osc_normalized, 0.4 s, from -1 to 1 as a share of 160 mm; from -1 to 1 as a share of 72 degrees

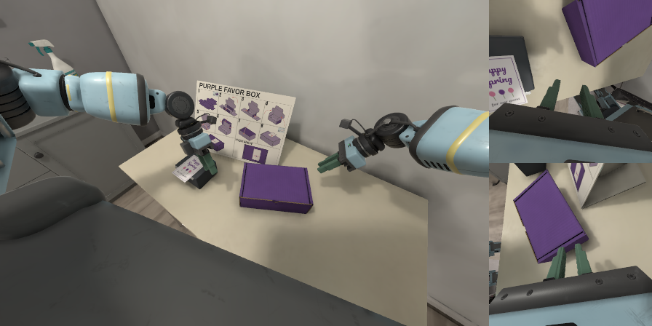R 585 -104 135, -12 57 -81, 98 -6 -19, 19. L 439 248 149, -20 -40 -89, -42 -79 45, 39. Base. Head 20 50. Camera 166 27 571, 60 22 -77, 34 -94 0

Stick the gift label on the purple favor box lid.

[-0.088, 0.008, 0.035, -0.072, -0.151, 0.231, 0.65, -0.075, 0.622, 0.000, -0.148, 0.050, 0.241, 0.13, 0.000, 0.000, 0.000, 0.000, 0.000]
